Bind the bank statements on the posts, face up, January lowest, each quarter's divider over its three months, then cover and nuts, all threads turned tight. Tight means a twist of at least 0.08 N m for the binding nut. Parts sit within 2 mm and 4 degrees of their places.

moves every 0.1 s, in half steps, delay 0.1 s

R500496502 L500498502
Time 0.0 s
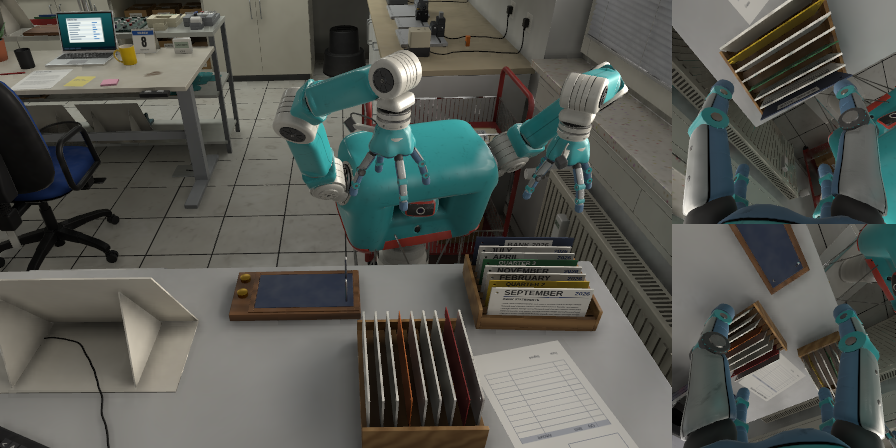C535 R521626456500600500597500525126t500427623i572500623m500572623r428500623e475607501 L613645482500600501403500475126t500573623i573500623m500427623r427500623e650610541

R498492504 L500492502
R498482504e498490500 L498482504e512502490
R498468506498500500500e498476502 L496468506e515496483
R500456506e502462506 L500458504498500500500e511486486
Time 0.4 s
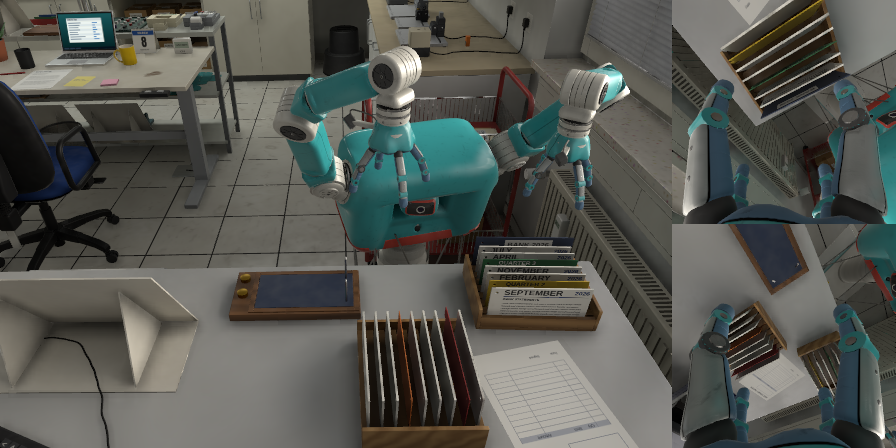C535 R520623457500600500597500525126t500427623i572500623m500572623r428500623e475606501 L613643482500600501403500476126t500573623i573500623m500427623r427500623e651611540

R500450504e508456510 L500448504e506480488
R500444502e515450515 L500444502e500476488
R500448502e513452514 L500448502e498472490
R498450502e508456510 L498452502e498470492
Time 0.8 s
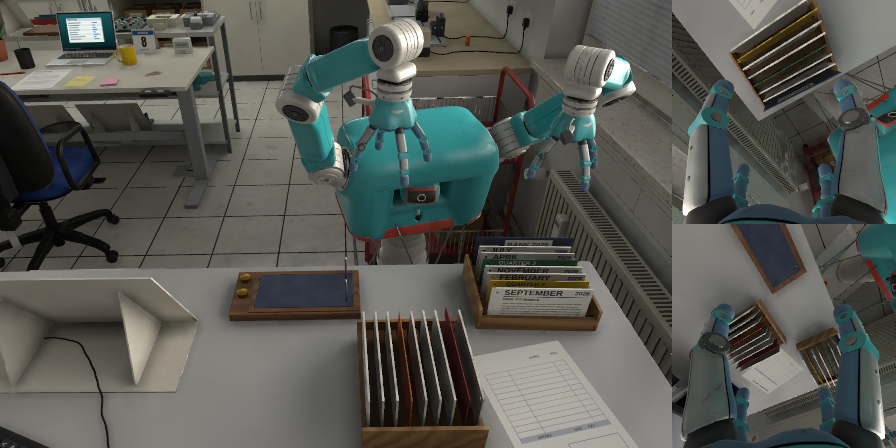C535 R520614457500600499597500525126t500427623i572500623m500572623r428500623e477596503 L613633482500600500403500476126t500573623i573500623m500427623r427500623e652606538

R498454502e504458506 L498456502e498468494
R500454502e506458506 L500454502e496468496
R502454502e506458506 L500454500e496468496
R500454500e506458506 L500454502e496468494
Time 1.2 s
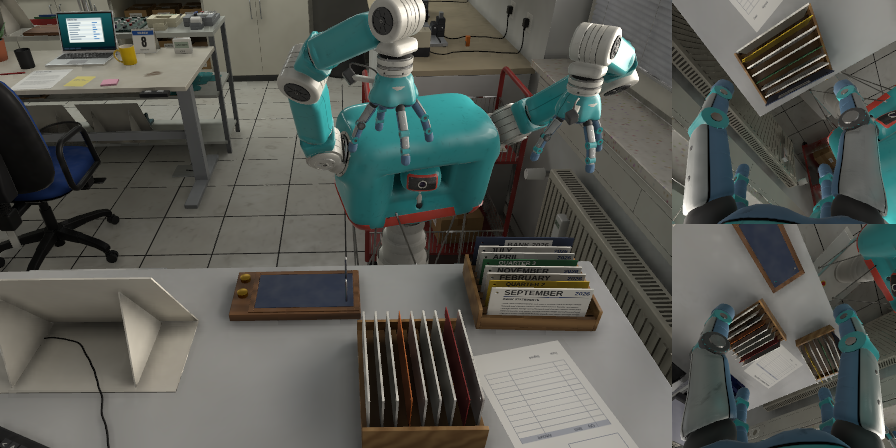C535 R520602457500600499597500525126t500427623i572500623m500572623r428500623e479586505 L613622483500600500403500476126t500573623i573500623m500427623r427500623e651599536

R498454500e506458506 L500454500e496468496
R500456500e506460506 L500456500e496468496
R500458500e506460504 L500458502e496470494
R500458500e506460504 L500458500e498472492
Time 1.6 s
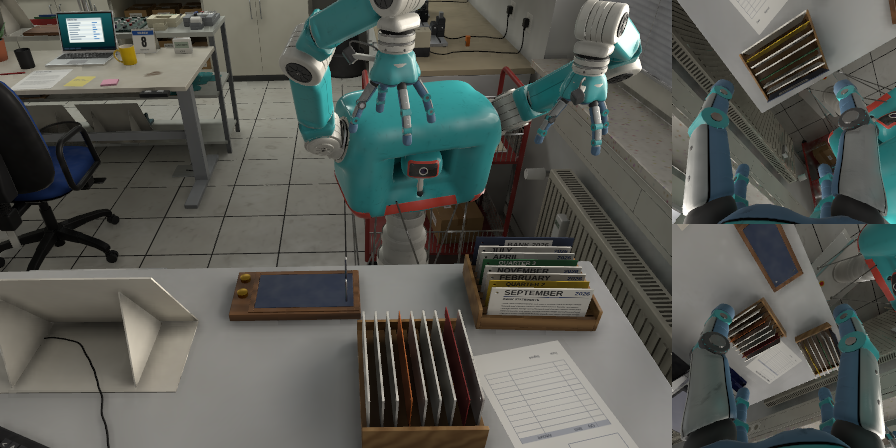C535 R520593457500600499597500525126t500427623i572500623m500572623r428500623e481577506 L613612482500600500403500476126t500573623i573500623m500427623r427500623e651592535

R500462500e502464500 L500462500e498474492
R500470500e494468494 L500470500e502474494
R500482500e492478494 L500482500502500500500e502482496
R500492500e496490498
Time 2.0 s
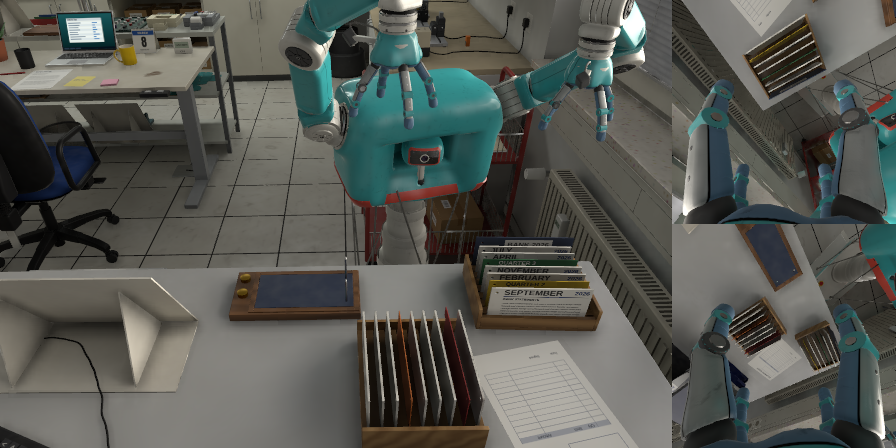C535 R521586457500600500597500525126t500427623i572500623m500572623r428500623e481569506 L613605482500600500403500475126t500573623i573500623m500427623r427500623e650586534

L500498502
hold
hold
hold
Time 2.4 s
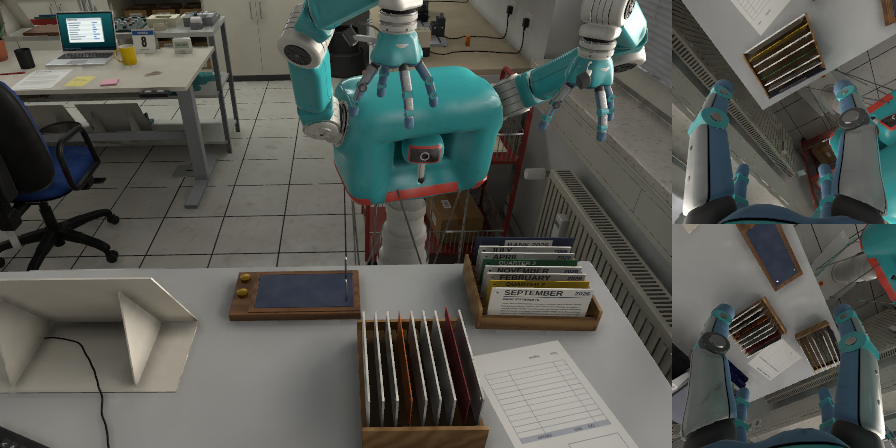C535 R521586456500600500597500525126t500427623i572500623m500572623r428500623e481568506 L613605482500600501403500475126t500573623i573500623m500427623r427500623e651585534

B500500498
B500500493
B500500485
B500500477
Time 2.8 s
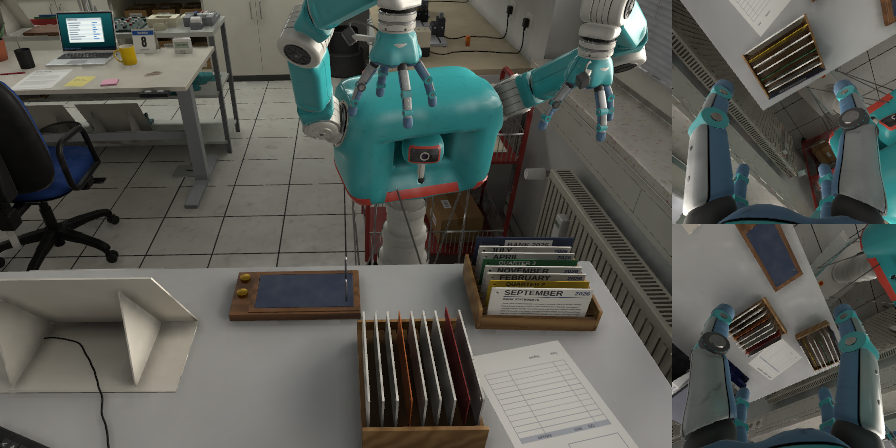C535 R520586456500600499597500524126t500427623i572500623m500572623r428500623e480568506 L613605481500600501403500476126t500573623i573500623m500427623r427500623e650585533

L496496502 B500499471
R498498502 B500498467
R498498500502500500500 B500497461
B500495456
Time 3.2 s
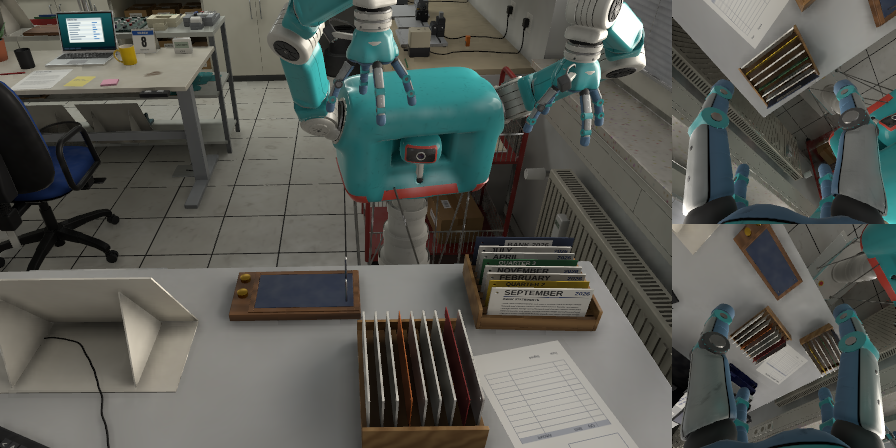C535 R509586460500600500599500515126t500427623i572500623m500572623r428500623e475568512 L603605476500600501401500485126t500573623i573500623m500427623r427500623e647585525

B500494451
B500492446
R498498502 L498498502 B500490443
B500488439
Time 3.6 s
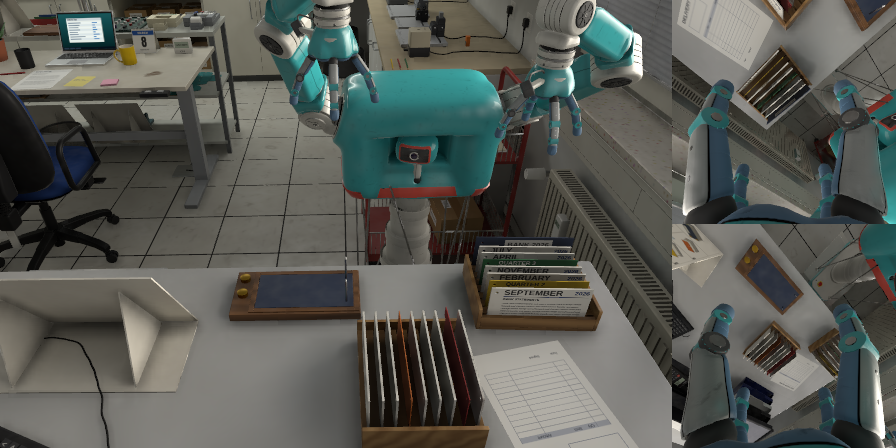C535 R492586467500600500600500499126t500427623i572500623m500572623r428500623e467568523 L588605468500600501400500501126t500573623i573500623m500427623r427500623e639585511

L498498500 B500486436
B500484433
L500496502 B500481430
R498496502 B500479426
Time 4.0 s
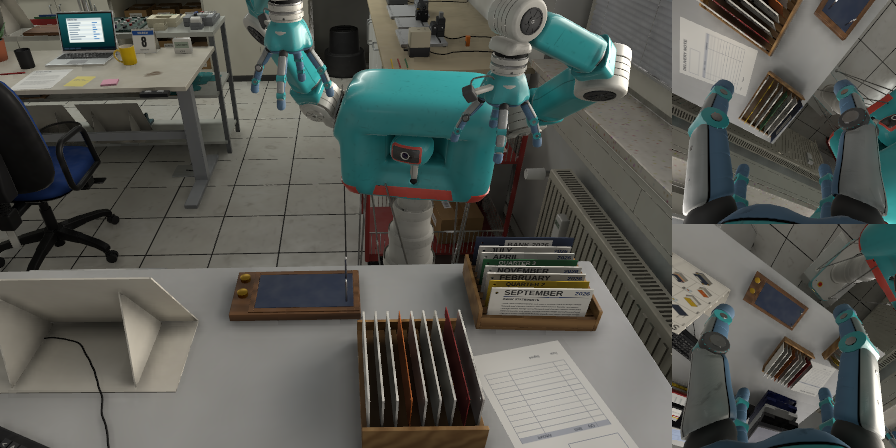C535 R472586481500600500598500478126t500427623i572500623m500572623r428500623e459568540 L565605461500600501402500522126t500573623i573500623m500427623r427500623e624585493

B501476422
B502473419
L498498500 B503470420
B505468422
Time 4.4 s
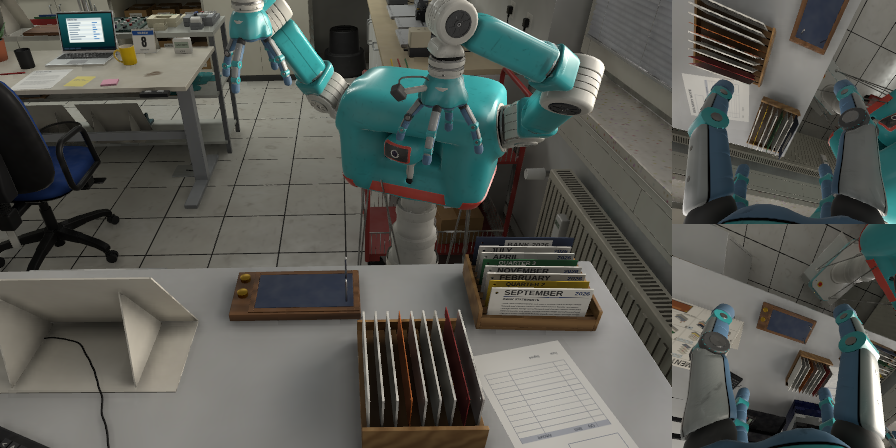C535 R452586502500600500589500455126t500427623i572500623m500572623r428500623e454568562 L538605460500600501411500545126t500573623i573500623m500427623r427500623e604585477

B506465428
B506462436
R502498500 B505459441
B504456443
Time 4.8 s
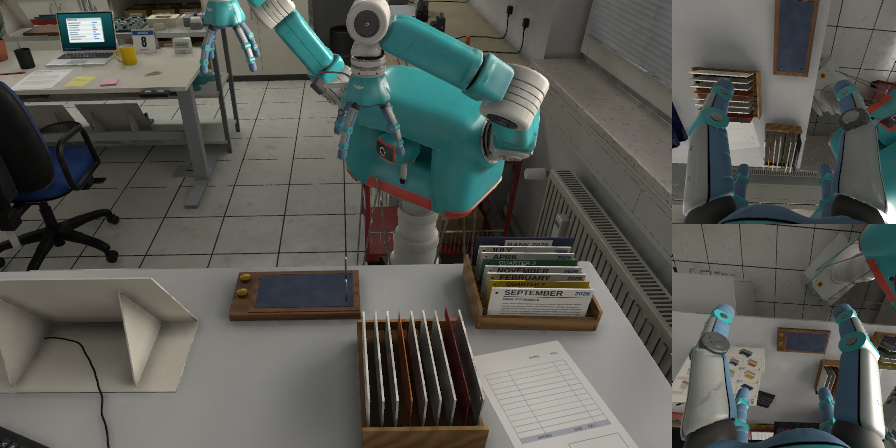C535 R435586529500600500574500432126t500427623i572500623m500572623r428500623e454568586 L506605465501600501427500568126t500573623i573500623m500427623r427500623e574585463

B504453444
B504450445
B503448447
Re506494502 B503445451
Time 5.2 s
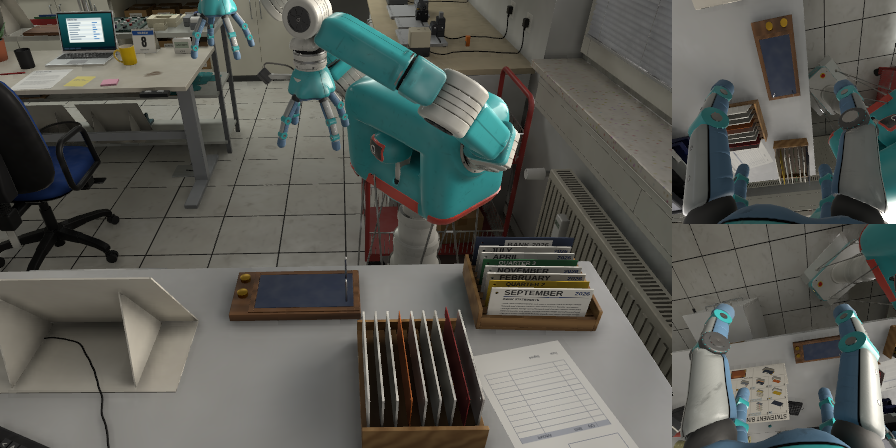C535 R427586551500600500558500419126t500427623i572500623m500572623r428500623e459568606 L484605474501600500442500581126t500573623i573500623m500427623r427500623e546585458

B503443456
B502440460
B501438464
B501436468
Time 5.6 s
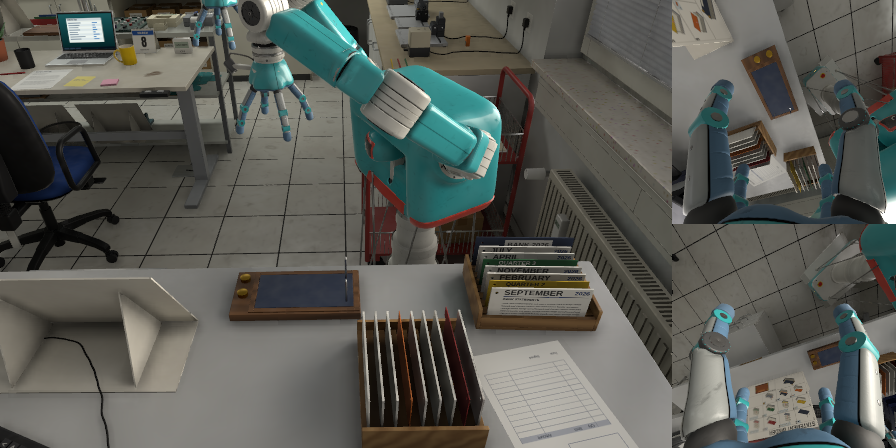C535 R424586576500600500538500408126t500427623i572500623m500572623r428500623e467567621 L462605488501600500462500592126t500573623i573500623m500427623r427500623e521585458

B501434473
B500432479
L502498500 B500430485
B499429490
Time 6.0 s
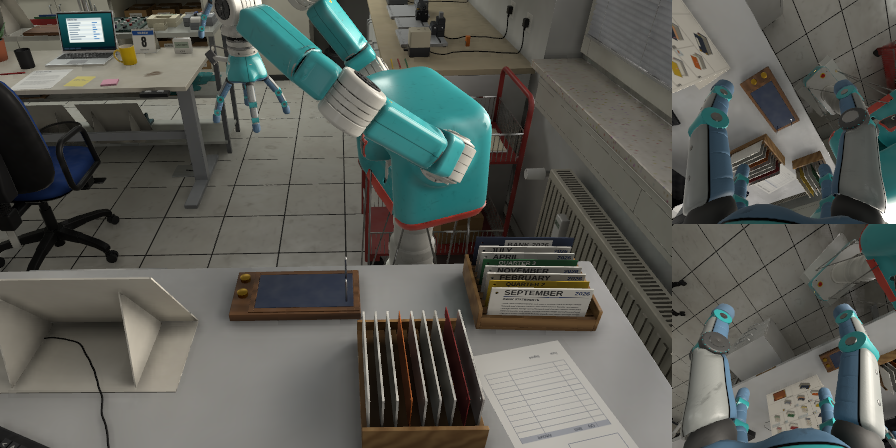C535 R424586591500600500525500403126t500427623i572500623m500572623r428500623e473567630 L449605499501600500475500597126t500573623i573500623m500427623r427500623e503585461

R500496500 B498427496
B497426498
B497426499
R504498500 B497425501
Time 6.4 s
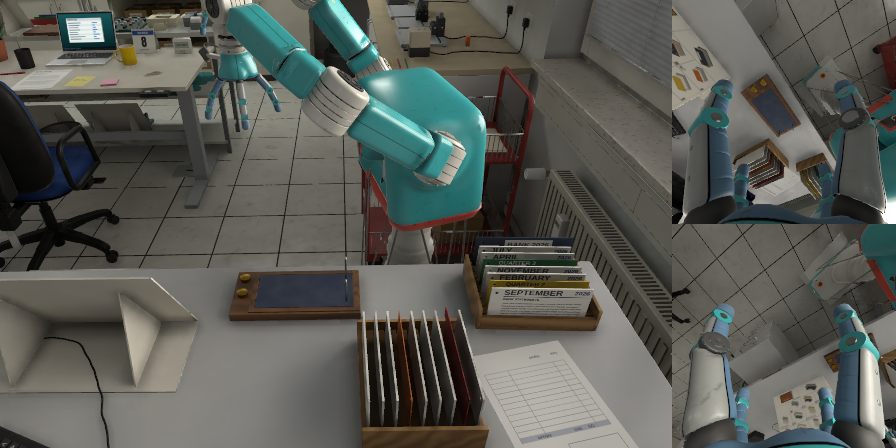C535 R424586596500600500521500402126t500427623i572500623m500572623r428500623e475567633 L445605502501600500480500598126t500573623i573500623m500427623r427500623e496585463

B499425505
B508425510
B520424518
R492500496500500500500 B530425521
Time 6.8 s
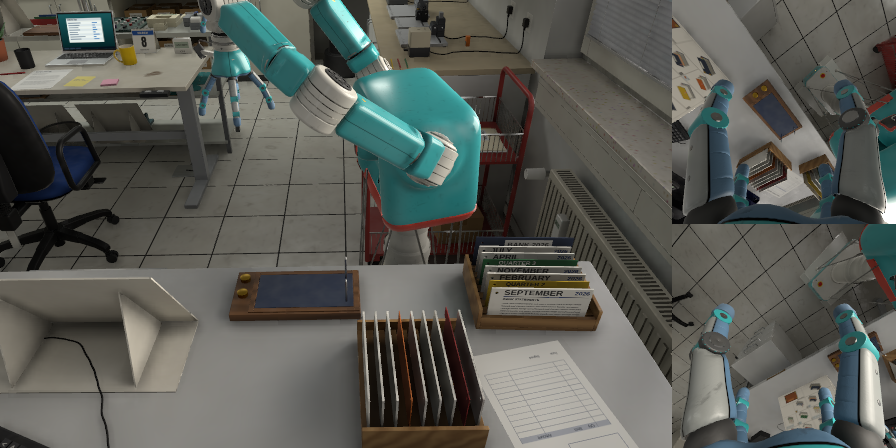C535 R421586599500600500517500402126t500427623i572500623m500572623r428500623e475567634 L440605505500600500483500599126t500573623i573500623m500427623r427500623e489585463

R494500498 L496500498 B539426522
B547427522
B554428522
B558429523
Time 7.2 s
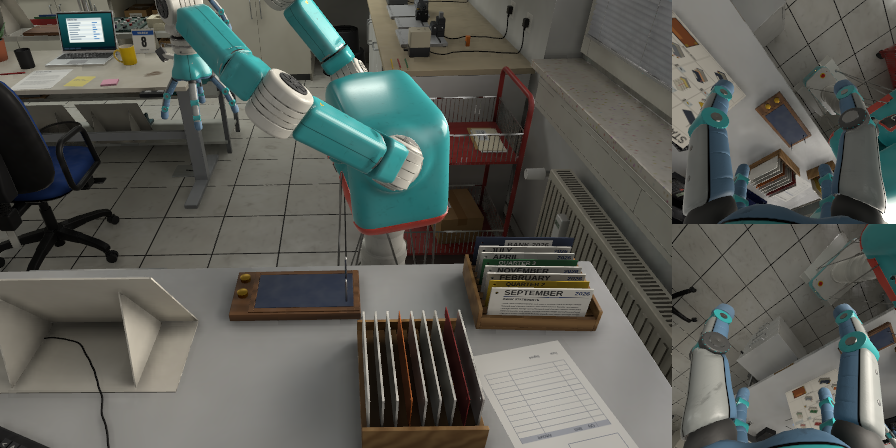C535 R404586596500600500517500401126t500427623i572500623m500572623r428500623e456567631 L422605502501600500483500599126t500573623i573500623m500427623r427500623e471585460

B560430523
R502498500 B559431523
L504496500 B556432524
B552433524
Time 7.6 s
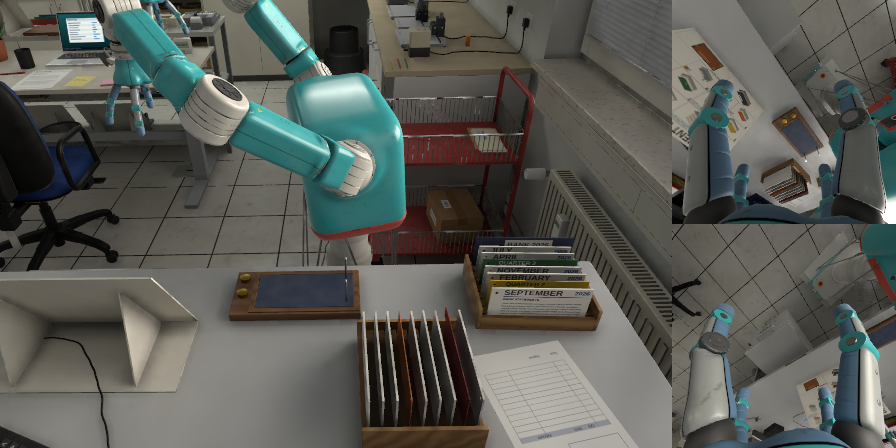C535 R373586590500600500517500401126t500427623i572500623m500572623r428500623e429567626 L391605496501600500483500599126t500573623i573500623m500427623r427500623e444585455

B544434524
B535435524
R508494502 B525435524
B513435524
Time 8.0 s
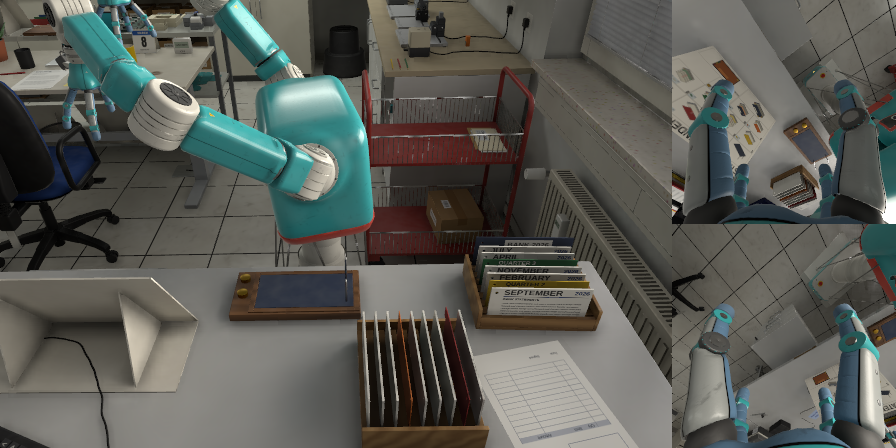C535 R355586587500600500517500401126t500427623i572500623m500572623r428500623e409567623 L374606493501600500483500599126t500573623i573500623m500427623r427500623e423585452

B502435526
B497435531
B494437520
B493441500
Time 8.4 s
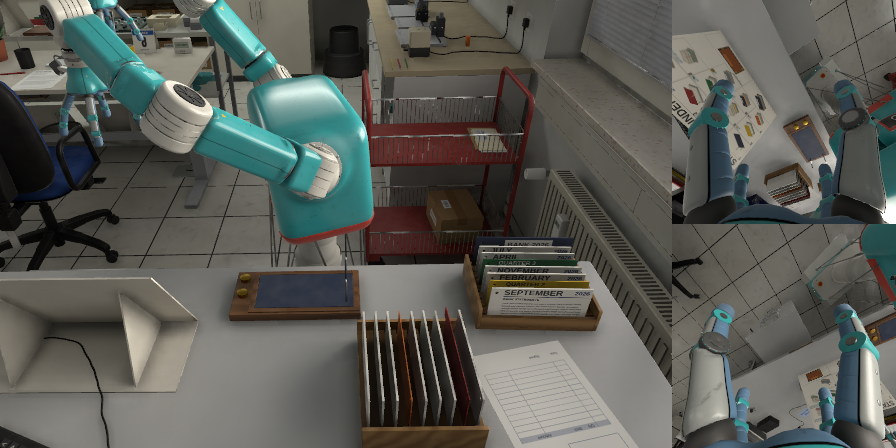C535 R350586577500600500526500403126t500427623i572500623m500572623r428500623e399567617 L377605485501600500474500597126t500573623i573500623m500427623r427500623e429584447

B495441512
B495441530
L508496494 B495442549
R508496492 B493445541
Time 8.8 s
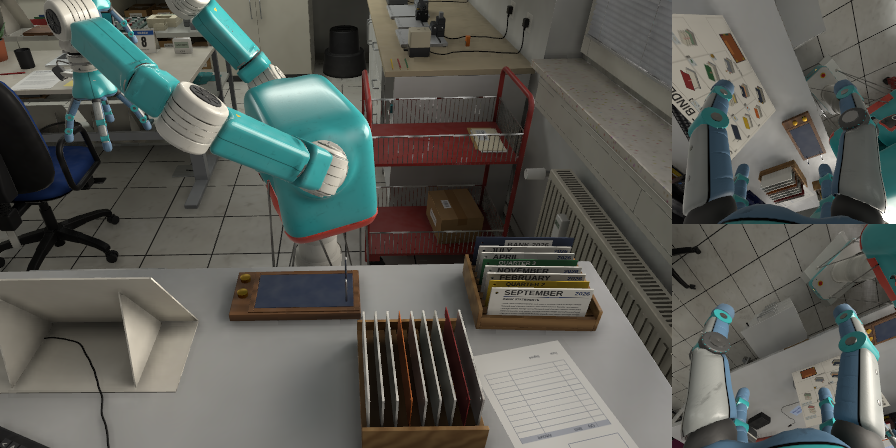C535 R348586566500600500535500406126t500427623i572500623m500572623r428500623e396567613 L384605477501600500465500594126t500573623i573500623m500427623r427500623e437585446

B493448538
B494450543
B495453549
L502498496 B495455556
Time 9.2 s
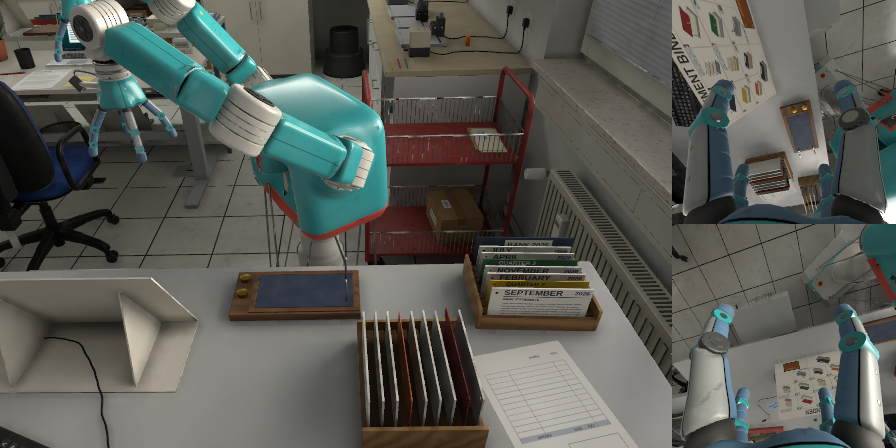C535 R350586545500600500551500414126t500427623i572500623m500572623r428500623e388567599 L401605464501600500449500586126t500573623i573500623m500427623r427500623e459585443

B495458561
R502498500 B495461560
B495464563
B496467565
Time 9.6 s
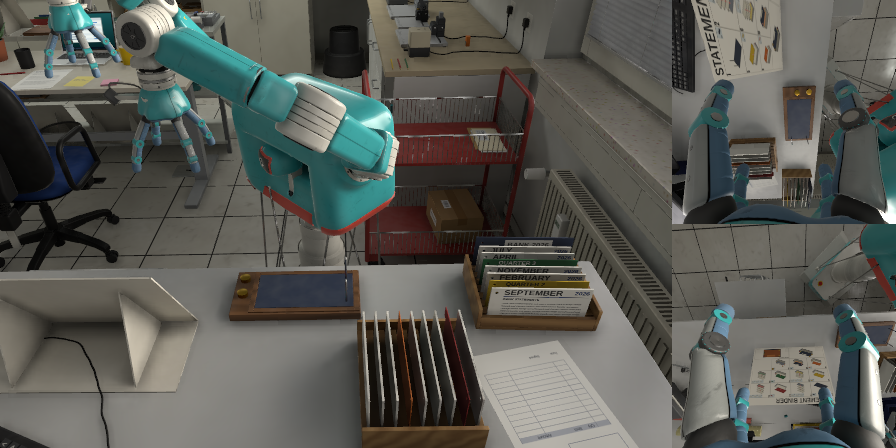C535 R357586520500600500570500428126t500427623i572500623m500572623r428500623e381567582 L425605453500600501430500572126t500573623i573500623m500427623r427500623e485585445

B497470564
L500498502 B498473566
R500498500 B499475570
L502498500 B500478571
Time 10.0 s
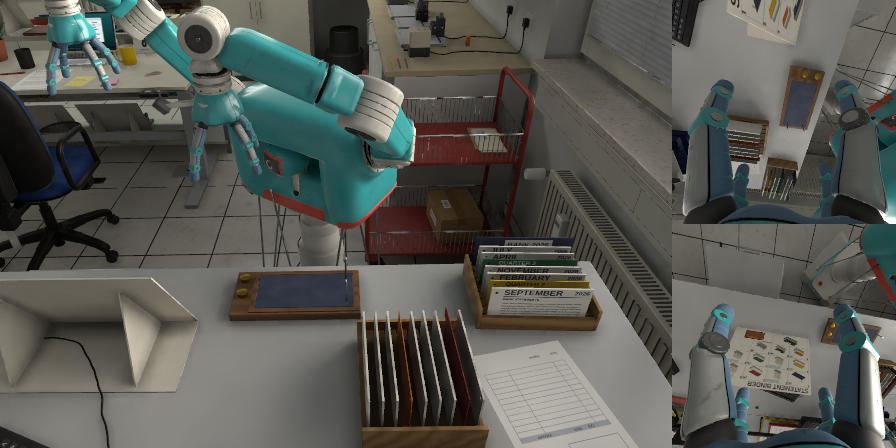C535 R368586498500600500584500445126t500427623i572500623m500572623r428500623e378567563 L449605447500600501417500555126t500573623i573500623m500427623r427500623e510585453

B500481570
R500498500 B500483568
B501486560
B502488554
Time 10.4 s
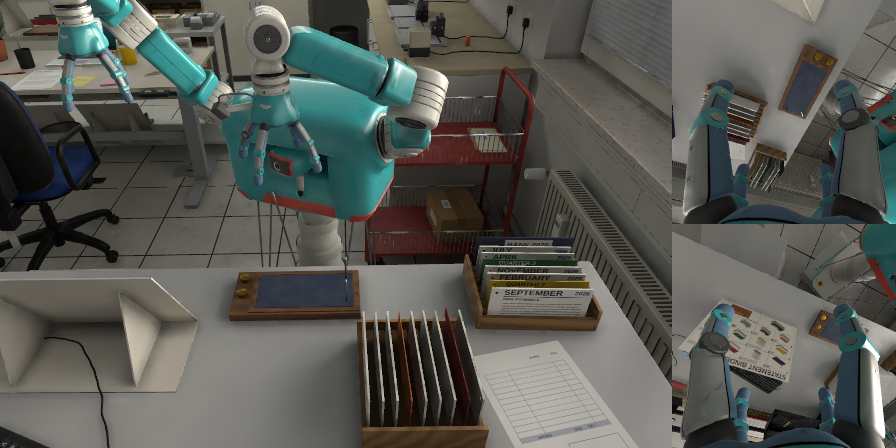C535 R383586479500600500593500463126t500427623i572500623m500572623r428500623e379567544 L473605446500600501407500537126t500573623i573500623m500427623r427500623e531585464

B503490550
B503492546
B503493539
B503495529
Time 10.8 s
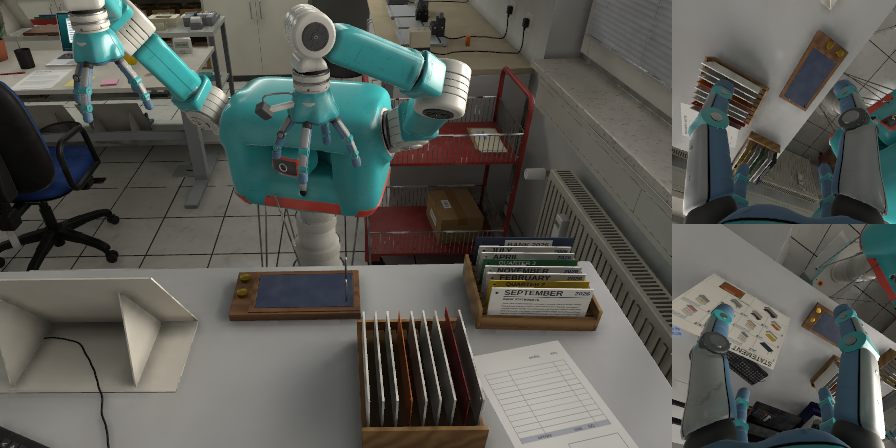C535 R394586467500600500597500477126t500427623i572500623m500572623r428500623e382567531 L488605447500600501403500523126t500573623i573500623m500427623r427500623e544585474

B503496520
R498496504 L498496502 B503497513
hold
hold
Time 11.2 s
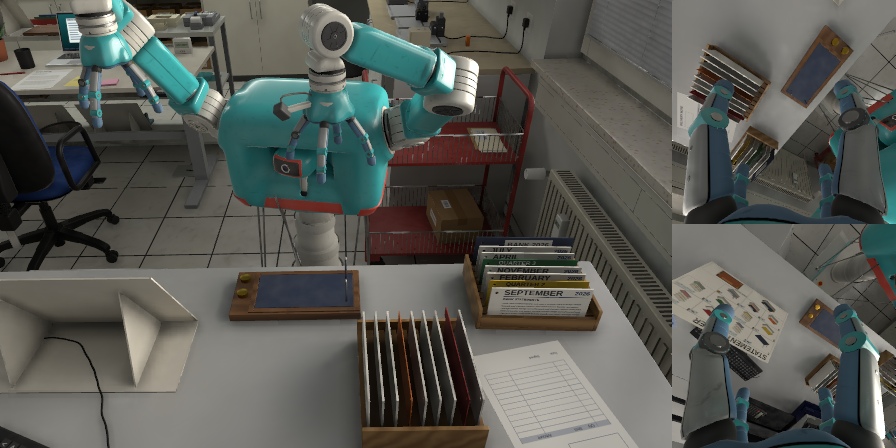C535 R398586463500600500598500481126t500427623i572500623m500572623r428500623e383567526 L493605447500600501402500519126t500573623i573500623m500427623r427500623e549585479

hold
hold
B500500500
Rt500495498i505500498m500505498r495500498
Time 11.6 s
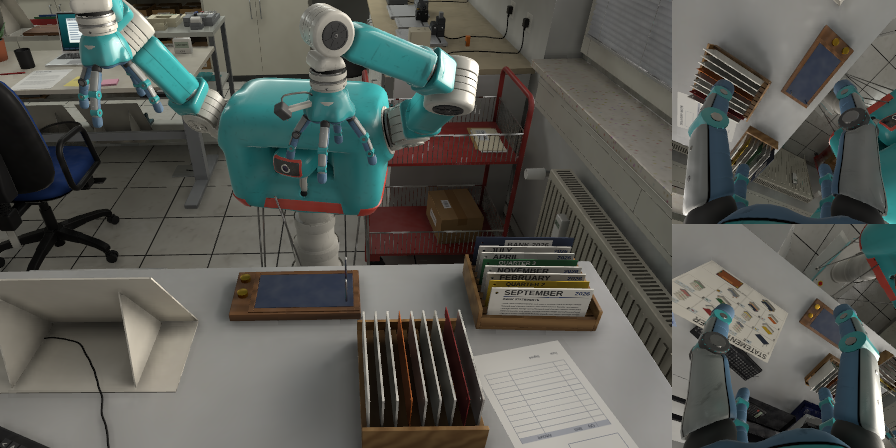C535 R398586463500600500598500482126t500427623i572500623m500572623r428500623e383567525 L493605447500600501402500519126t500573623i573500623m500427623r427500623e549585479

Rt500484491i516500491m500516491r484500491
Rt500474483i526500483m500526483r474500483
R500498502t500474479i527500478m500527478r473500478
Rt500483484i519500483m500519483r481500483
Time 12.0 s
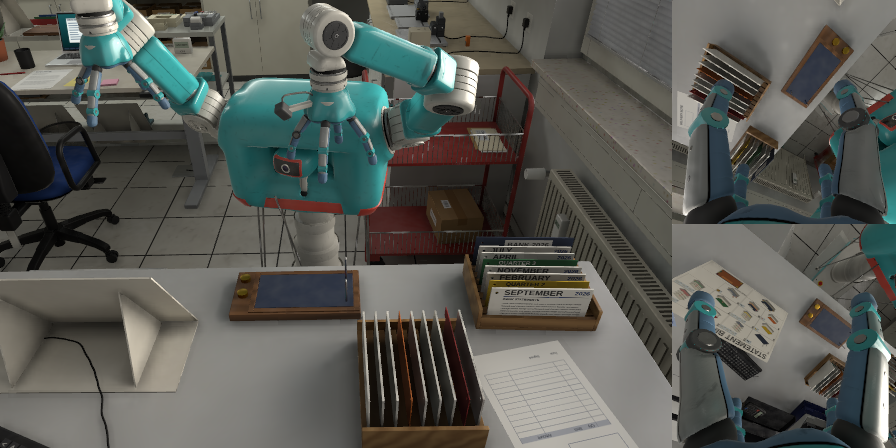C535 R399586463500600500598500482126t500412615i586500616m500586616r414500616e384567525 L493605447500600501402500518126t500573623i573500623m500427623r427500623e549585479

hold
hold
hold
R508506504500498500500t500501502i497500504m500497504r503500504 L506502500500492500500t500497500i496500500m500503500r503500500e508492508
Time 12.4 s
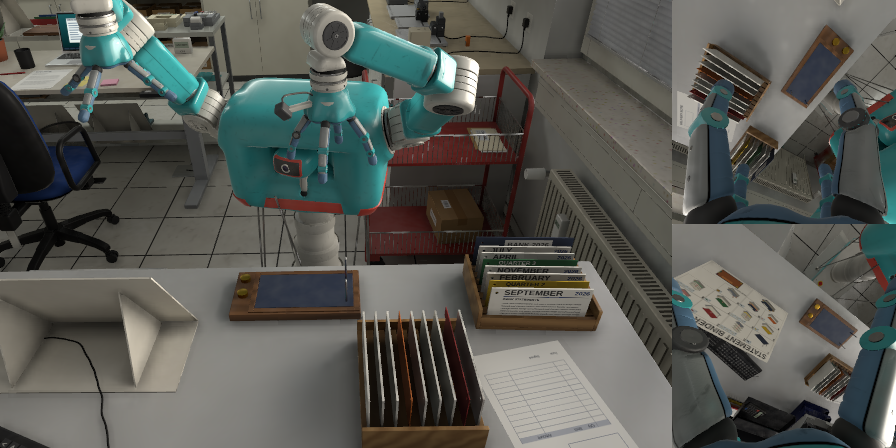C535 R399586463500600500598500482126t500396600i604500600m500604600r396500600e383567525 L493605447500600501402500518126t500573623i573500623m500427623r427500623e549585479

R520520505500492500500t500504504i495500505m500495505r505500505 L516506497500480500500t500488500i488500500m500512500r512500500e519486513
R538540506500486500500t500504504i495500505m500495505r505500505 L532514493500462500500t500488500i488500500m500512500r512500500e533482521
R554560508500480500500t500505503i495500504m500495504r505500504 L546524488500444500500t500490500i489500500m500511500r511500500e543480528
R569576511500476500500t500505503i496500503m500496503r504500503 L559532484500430500500t500493500i489500500m500511500r511500500e551492524
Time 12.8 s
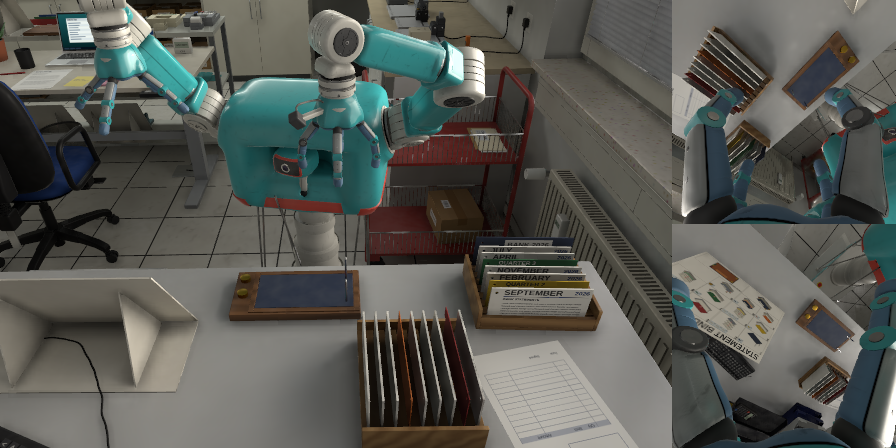C535 R405593464500600500599500489126t500400604i598500606m500598606r402500606e381567526 L498608446500600501400500497109t500561623i561500624m500439624r439500624e553582481

R579586513500472500500i499500500m500499500r501500500 L565534481500422500500t500495500i489500500m500511500r511500500e553504516
R582590511500470500500t500504503i493500505m500493505r507500505 L567536481500420500500t500495500i489500500m500511500r511500500
R582592511500470500500t500501501i501500499m500501499r499500499 L567538481500418500500t500495500i489500500m500511500r511500500
R580590511500470500500 L567538479500418500500t500493500i489500500m500511500r511500500
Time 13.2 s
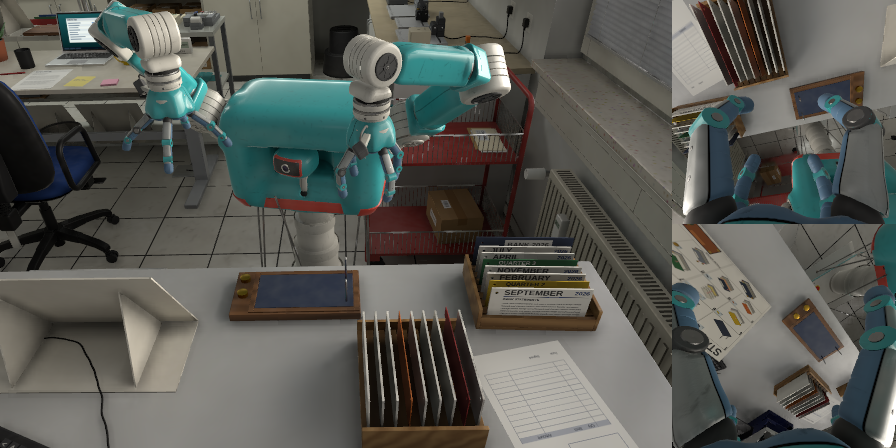C535 R422613466499600500599501511126t500405608i592500611m500592611r408500611e381568525 L512617441500600501419501442090t500554624i549500623m500451624r451500624e564582485

R580590511500470498500i503500498m500503498r497500498 L567536481498418500500t500492500i488500500m500511500r512500500
R578590511500472498500 L567536481498418500500t500491500i488500500m500512500r512500500
R581590513500472500500 L567538481500418500500t500491500i488500500m500512500r512500500e537510517
R581590513500470500500 L567538481500418500500t500490500i487500500m500513500r513500500
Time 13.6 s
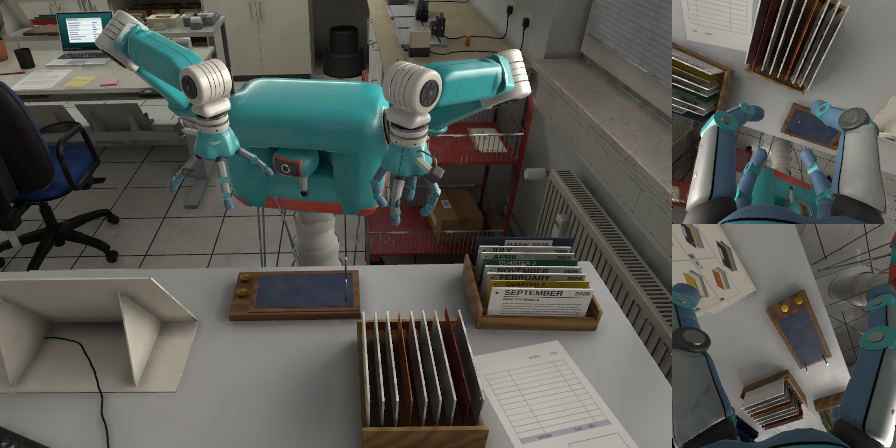C535 R440633467500600500594500533126t500405608i595500609m500595609r405500609e386571518 L527626436499600500469500405067t500544624i535500624m500464624r464500624e575585488

R582590511498470498500 L569536481500418500500t500488500i487500500m500513500r513500500
R580590511498470498500 L569536481500418500500t500487499i487500499m500513499r513500499
R580590511500470500500 L565536483500420500500t500487499i493500499m500507499r507500499
R578588511500472500500 L555530486500432500500t500487500i494500500m500506500r506500500
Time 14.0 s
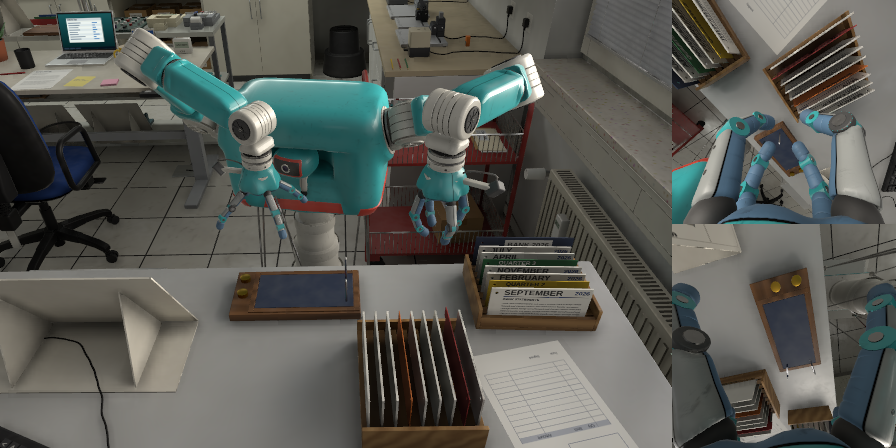C535 R458654470500600500584500554126t500405608i595500609m500595609r405500609e398578508 L542635431499600500530500405038t500530623i521500623m500479623r479500623e582588491

R575584511500474500500e571542469 L546524488500444498500t500488500i496500500m500505500r504500500
R560568510500478500500 L530514491500462498500t500498499i494500498m500506498r506500498
R546550506500482498500 L518506497500480500500t500491495i482500491m500518491r518500491
R526528505498490498500 L506500500500492500500t500497499i496500498m500504498r504500498
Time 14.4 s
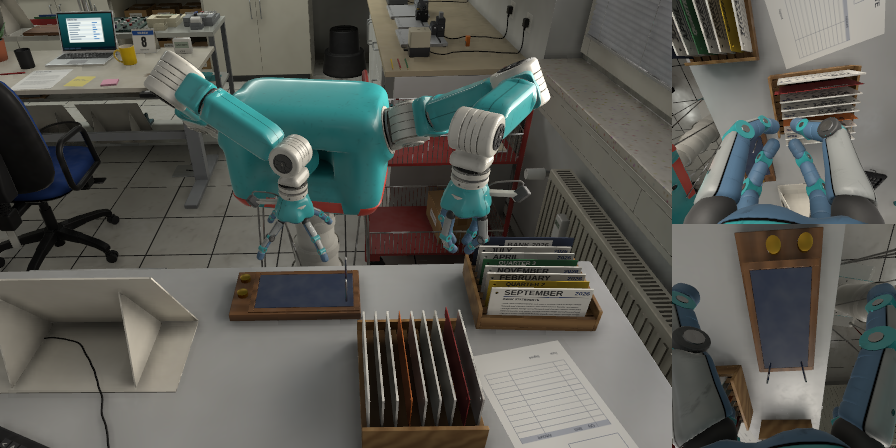C535 R473671471499600501573500569126t500405608i595500609m500595609r405500609e413587501 L550640429500600500563500422021t500519623i515500622m500485622r485500622e585591492

R510510504 L500498502t500489496i489500494m500511494r511500494
R502500502 Lt500485493i483500489m500517489r517500489
R500498502500500500500 Lt500484491i480500486m500521486r520500486
Lt500507504i508500505m500493504r492500505
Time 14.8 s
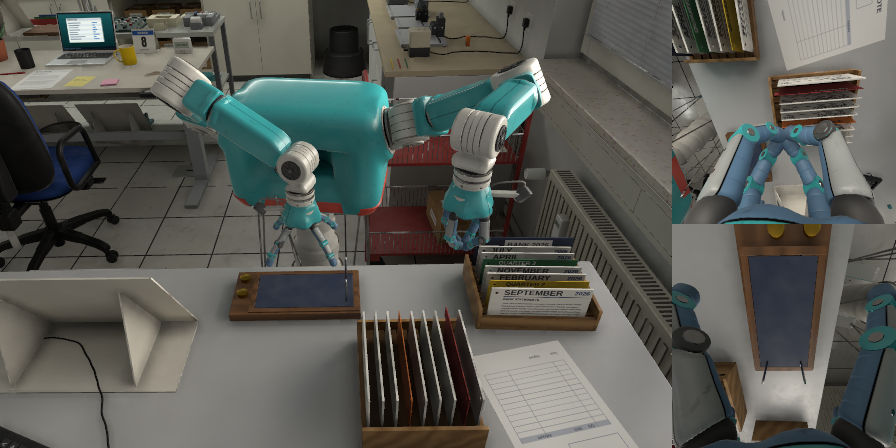C535 R475674471500600500571500571126t500405608i595500609m500595609r405500609e416590500 L551640429500600500564500424002t500508618i505500618m500493618r495500618e586591492

Lt500508505i511500506m500491505r489500506
Lm500491504
hold
R500496502 L500494502m500498501
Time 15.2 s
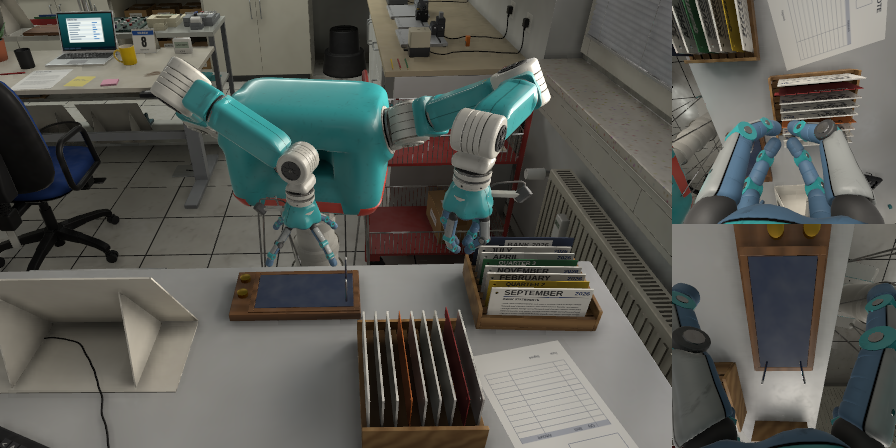C535 R475674472500600500571500571126t500405608i595500609m500595609r405500609e416590500 L551640429500600500564500423016t500515623i514500623m500485623r486500623e586591492

R500494502 L500494504i501500500r499500500
hold
hold
hold
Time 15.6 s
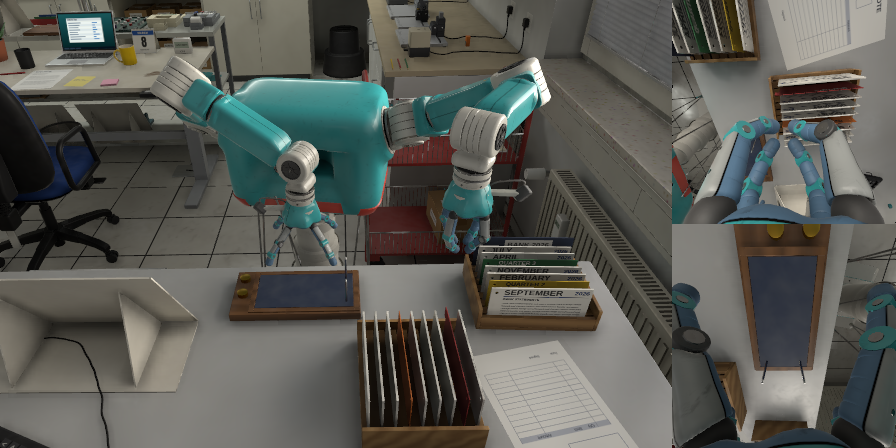C535 R475674472500600500571500571126t500405608i595500609m500595609r405500609e416589500 L551640429500600500564500423018t500516623i516500623m500484623r484500623e586591492

L498502498500494500500
L496508494500484500500
L492522488500470500500
L487532480500458500500
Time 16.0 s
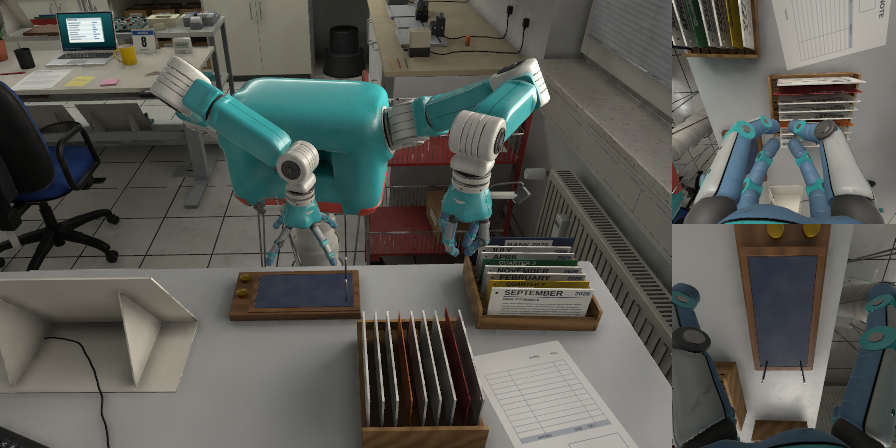C535 R475674472500600500571500571126t500405608i595500609m500595609r405500609e416589500 L550641428500600500571500429018t500516623i516500623m500484623r484500623e585591491

L485540475500446500500
L485546473498438500500
L483548471498436500500
L483548471500436500500
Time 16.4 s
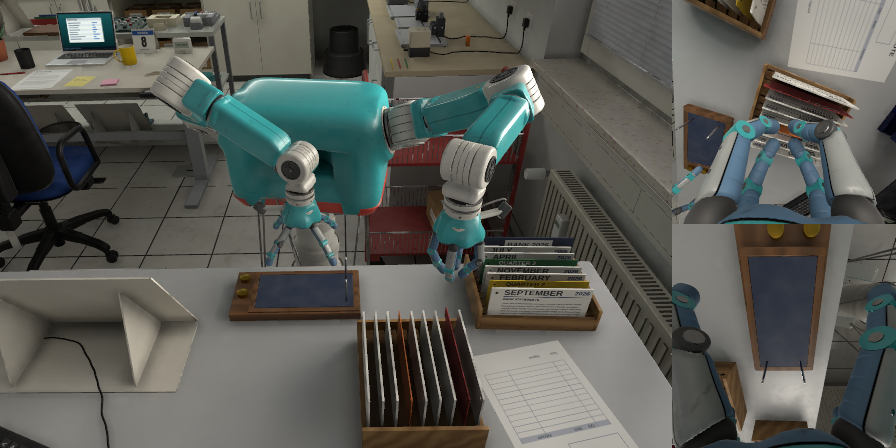C535 R475674472500600500571500571126t500405608i595500609m500595609r405500609e416589500 L546652422500600500593500464018t500516623i516500623m500484623r484500623e581593487

L483548471500436500500
L483548471498438500500
L483548473498438502500e467512473
L483548473500436502500
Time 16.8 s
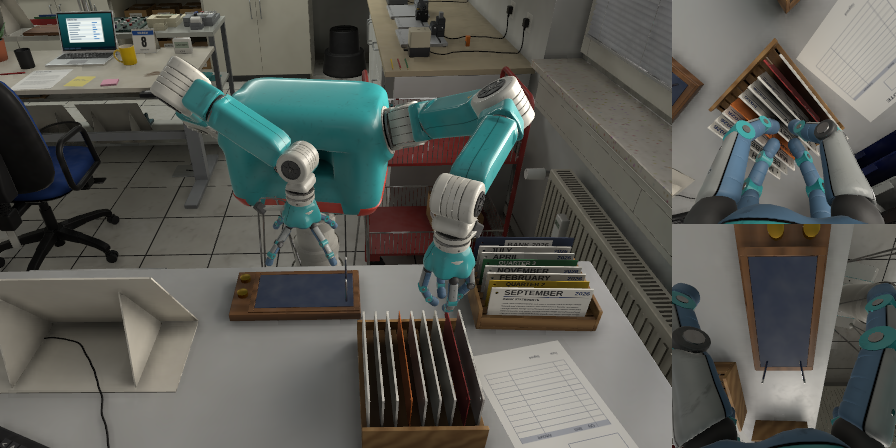C535 R475674472500600500571500571126t500405608i595500609m500595609r405500609e416589500 L542663415500600500599500512018t500516623i516500623m500484623r484500623e575596480

R500496502 L483546471500436500500
L483546473500438500500
L485540477500446500500
L487530480498456500500
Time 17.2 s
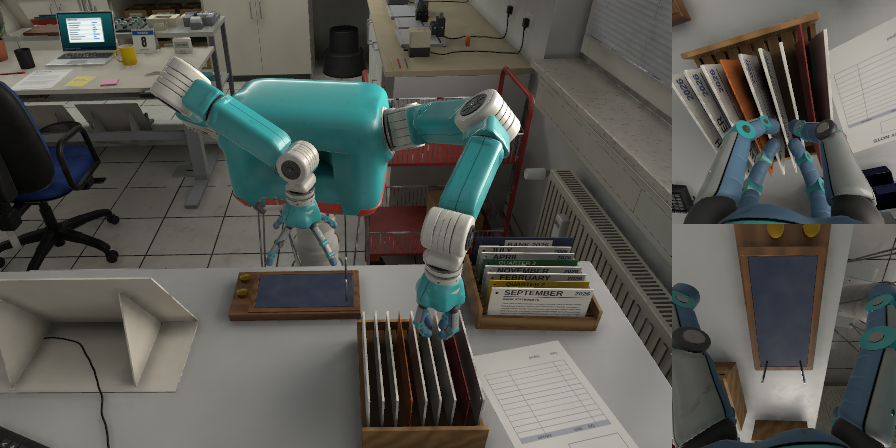C535 R475674472500600500571500571126t500405608i595500609m500595609r405500609e416590500 L539674409500600501583500556018t500516623i516500623m500484623r484500623e567601474

L494518488498472500500
L498510496500486500500
L498502500500494500500
hold
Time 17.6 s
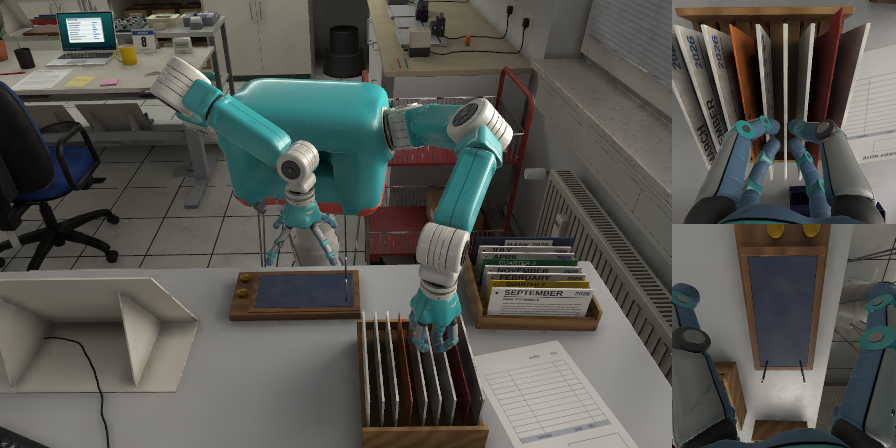C535 R475674472500600500571500571126t500405608i595500609m500595609r405500609e416590500 L537678406500600500571500571018t500516623i516500623m500484623r484500623e563604471

hold
hold
L502498500
L502500500
L502504502
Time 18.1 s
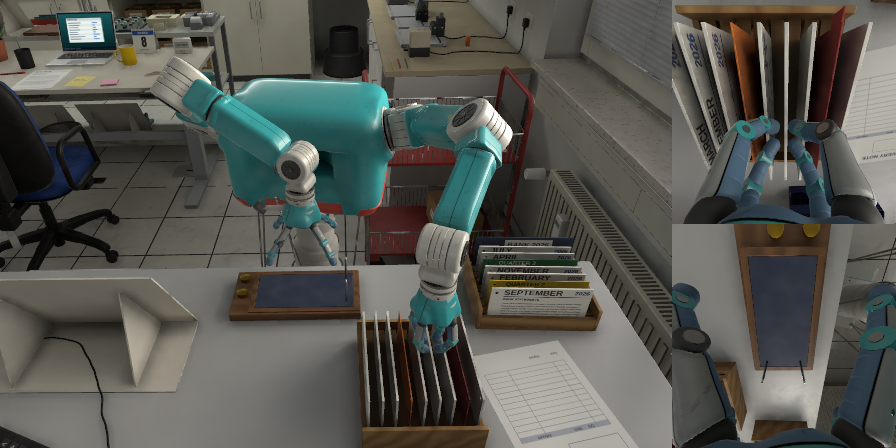C535 R475674472500600500571500571126t500405608i595500609m500595609r405500609e416590500 L537679406500600500571500571018t500516623i516500623m500484623r484500623e563604471

L504506502
L504508502
L504508500
L502508500
